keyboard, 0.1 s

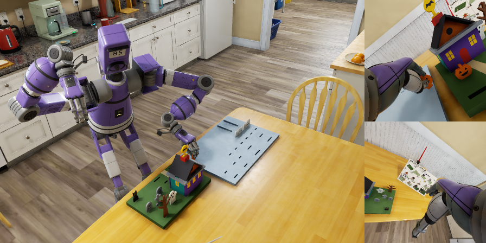R -415 615 1025, 0 100 0, 43 0 -90, 96, tips 15 -12 123, 21 106 124, 4 106 125, -13 107 122. L -8 1050 1262, 29 92 -26, -69 39 61, 0, tips 18 -55 118, 20 -72 127, 5 -67 126, -10 -40 66. Base. Camera 1111, -3 55 83, 100 5 0

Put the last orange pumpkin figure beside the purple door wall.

L> a23 r2 s5
